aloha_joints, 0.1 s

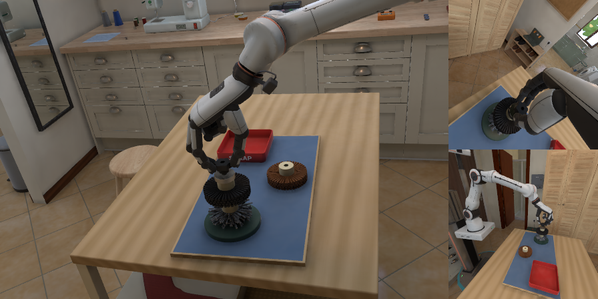R joints 7 23 85 3 44 -36, 760 -33 1054, -1 -2 -100, 99 15 -1, 30, tips 22 41 176, 34 92 178, 8 93 178, -14 60 80, -31 60 72. Torso joints 503. Camera 558 783 1558, 20 -85 -49, -98 -15 -14
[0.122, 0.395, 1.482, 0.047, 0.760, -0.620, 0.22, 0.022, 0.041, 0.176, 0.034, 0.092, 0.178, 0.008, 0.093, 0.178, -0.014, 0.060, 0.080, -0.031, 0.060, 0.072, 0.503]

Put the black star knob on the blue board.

[0.170, 0.438, 1.420, 0.221, 0.888, -1.031, 0.11, 0.022, 0.049, 0.174, 0.033, 0.089, 0.177, 0.008, 0.087, 0.176, -0.014, 0.062, 0.079, -0.030, 0.059, 0.072, 0.503]
